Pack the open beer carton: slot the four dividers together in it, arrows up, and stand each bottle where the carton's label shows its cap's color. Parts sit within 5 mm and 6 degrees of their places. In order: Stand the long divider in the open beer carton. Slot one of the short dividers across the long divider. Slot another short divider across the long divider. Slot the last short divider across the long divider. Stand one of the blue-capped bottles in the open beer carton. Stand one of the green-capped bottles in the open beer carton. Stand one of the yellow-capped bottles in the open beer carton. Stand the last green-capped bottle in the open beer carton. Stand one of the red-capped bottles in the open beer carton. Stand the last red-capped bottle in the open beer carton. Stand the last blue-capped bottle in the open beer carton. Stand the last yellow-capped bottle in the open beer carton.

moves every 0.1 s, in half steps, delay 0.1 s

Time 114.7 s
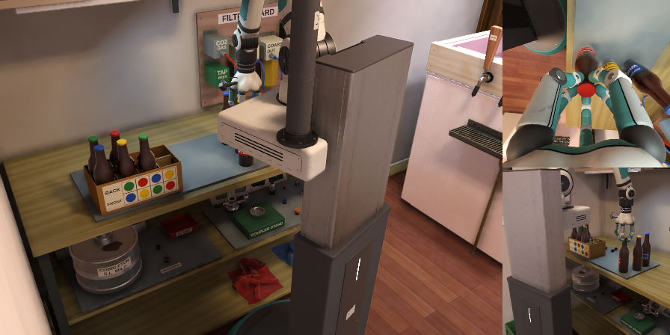C531 R496665615500600499523500597022t500482647i518494646m512516647r489516647l483495647e515513570

Rt500514493i484505490m489485490r511484490l519506489
R501498498t500512494i485505492m490486491r510486491l517505491
R501490498l516505491
R498482496
R486474489t500512494i484505491m489486490r511485490l517506490
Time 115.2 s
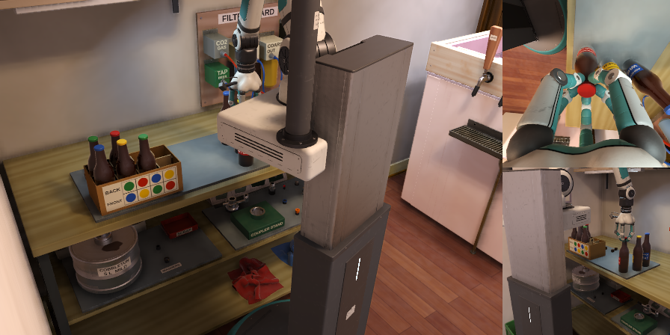C531 R495663615500600499523501597021t500482646i518494646m512516647r489515647l483495647e516512569

R469468477t500514492i482506489m488484488r512484488l519506488
R448456462t500515492i480506488m487482487r513482487l521507487
R431448452
R422444447
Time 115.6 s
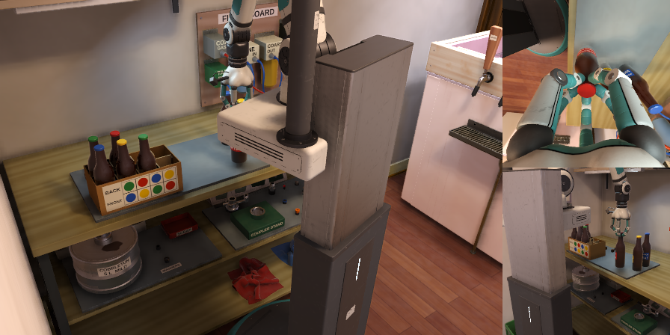C531 R483655607500600500523500597021t500483646i518494646m512515646r489515646l483495647e514508560

R422446447l521506487
R422444447
R422442447
R422440447
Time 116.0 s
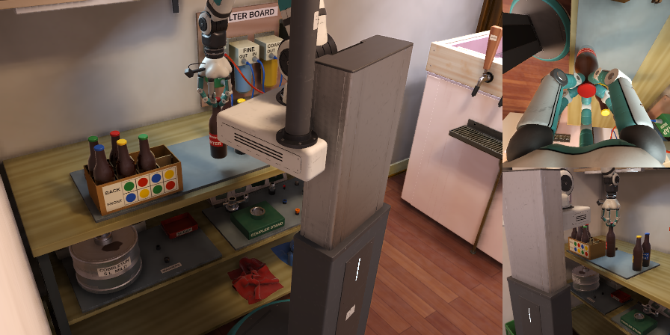C531 R468645597501600500523500597021t500483646i518494646m512515646r489515646l483495647e513504549

R422442447
R420450446
R417460444
R414466445
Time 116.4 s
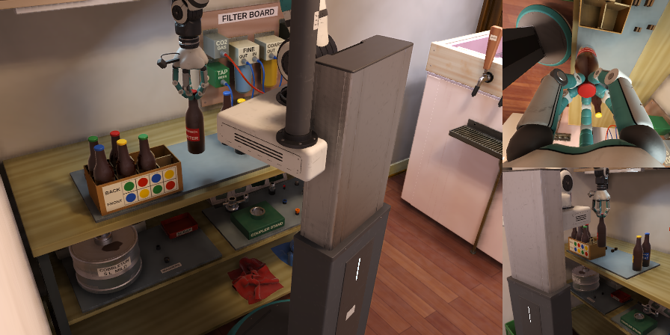C531 R450635585501600500523500597021t500483646i518494646m512515646r489515646l483495647e511503542

R416472446
R430476454
R447482464
R469488477
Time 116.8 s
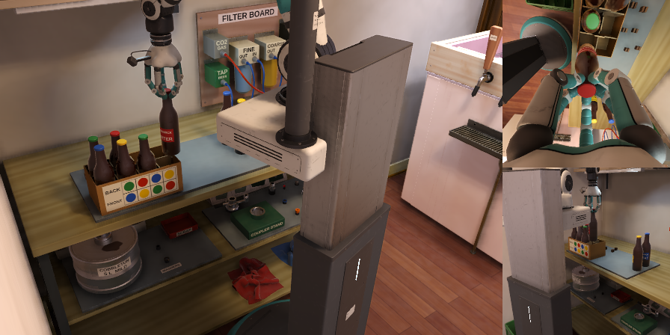C531 R434631575501600500523500597021t500483646i518494646m512515646r489515646l483495647e505504540

R487494490
hold
R502494501
Rt500515491i481507488
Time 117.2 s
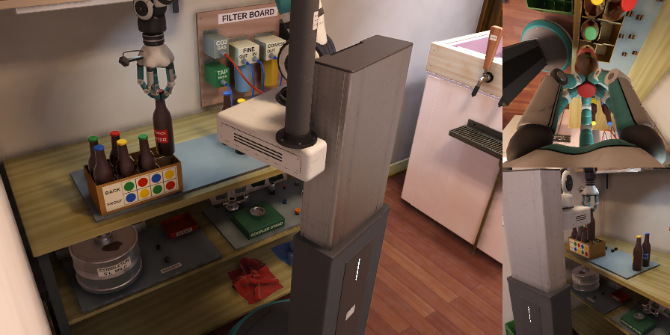C531 R432631574500600500523500597021t500483646i518494646m512515646r489515646l483495647e504505540

hold
hold
hold
hold
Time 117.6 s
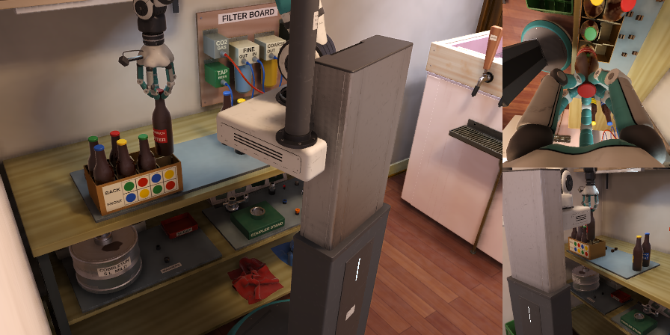C531 R432630574500600500523500597021t500483646i518494646m512515646r489515646l483495647e504505540

R506494501
hold
Ri482506489r513481486
hold
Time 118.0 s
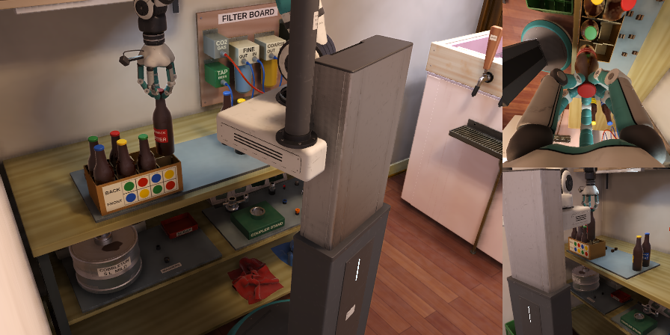C531 R432630574500600500523500597021t500483646i518494646m512515646r489515646l483495647e505504540

hold
R504506500
R505516499
R504526500
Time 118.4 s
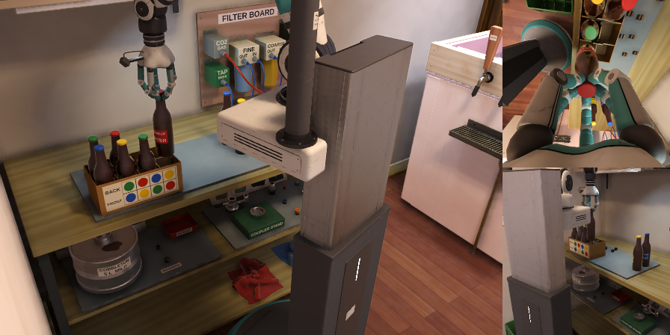C531 R432633574500600500523500597021t500483646i518494646m512515646r489515646l483495647e503505540

R503532499
R503536499
R503538499
R504548500
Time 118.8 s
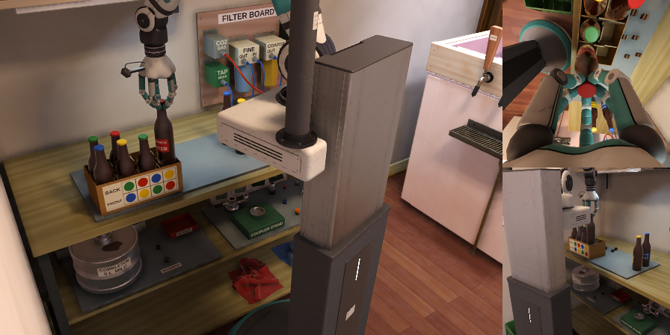C531 R432642574500600500523500597021t500483646i518494646m512515646r489515646l483495647e498507542

R504560500
R503570499
R503572499
R503560499
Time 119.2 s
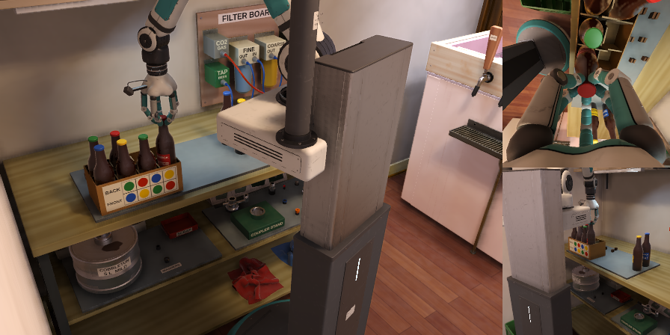C531 R432658574501600499523500597021t500483646i518494646m512515646r489515646l483495647e489514547

R504544500
R504526500
R503512499
R503502499
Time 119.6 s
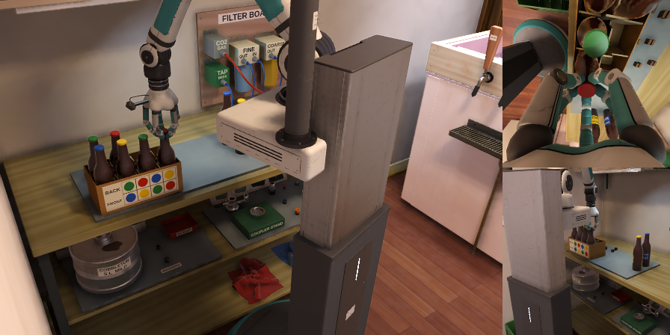C531 R432664574500600500523500597021t500483646i518494646m511515646r489515646l483495647e485517549

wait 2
R502502501t500508496i491503495m493491494r507490493l511503494
Rt500499500i499500500m500499500r500499500l501500500
Ri501500500m500501500r500501500l499500500
Rm500501500
Rt500500499i501500500m500501500r500501500
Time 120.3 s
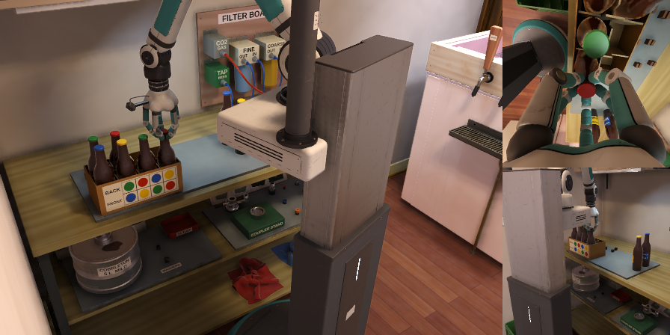C531 R432664574500600500523500597024t500481647i519494646m512517647r488517647l481494647e484517549

R503500499t500499500m501501500l499500500
R504488500t500495500i505498500m503504500r497504500l495498500
R504476500t500490500i510497500m506507499r495507499l490496499
R506468501t500488500i511496500m507509500r493509499l488496499
R509464505t500490500i510497500m506508500r494508500l490496500
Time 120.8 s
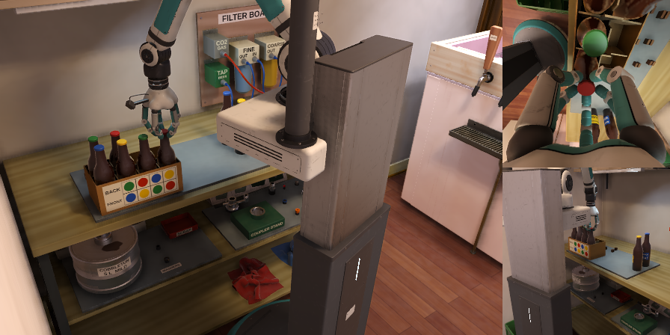C531 R432660574500600500523500597040t500472646i527491646m517523646r484522646l474492646e487515548

R517458519i505498500m503505500
R527452537m501502500
R539450560l499500500
R548452577
